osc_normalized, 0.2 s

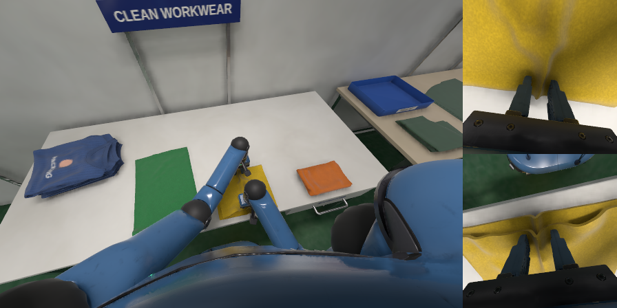R 321 -140 839, 10 0 -99, 0 100 0, 35. L 500 -138 839, 0 0 -100, 0 100 0, 28. Base. Head -12 55. Camera 99 -15 1597, 56 -12 -82, -21 -98 0

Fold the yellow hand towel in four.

[0.014, -0.001, -0.001, 0.000, -0.003, 0.000, 0.46, 0.013, -0.001, -0.001, 0.000, 0.000, 0.000, 0.57, 0.000, 0.000, 0.000, 0.000, 0.000]
